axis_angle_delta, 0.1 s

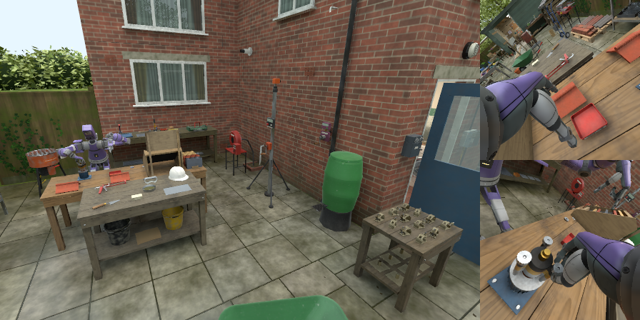R 563 -115 975, 1 1 -100, -33 94 1, 20, tips 17 29 124, 24 64 125, 6 63 125, -10 43 56. L 498 253 1098, 0 0 -100, -100 0 0, 72, tips 15 12 123, 15 -106 124, 6 -44 74, -10 -40 66. Base. Camera 4046 599 2097, -86 39 -34, 41 91 1

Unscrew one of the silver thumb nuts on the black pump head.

right position: -0.1 0.0 0.0; rotation: -0.06 0.03 -1.00 14.5; gripper: 2.3; thumb: -0.1 -0.2 0.0; index: 0.0 0.2 0.0; middle: 0.0 0.1 0.0; ring: 0.0 -0.1 0.0
left position: 0.0 0.0 0.0; rotation: -0.81 0.53 -0.25 0.1; thumb: 0.0 0.0 0.0; index: 0.0 0.0 0.0; middle: 0.0 0.0 0.0; ring: 0.0 0.0 0.0
base: 0.0 0.0 0.0
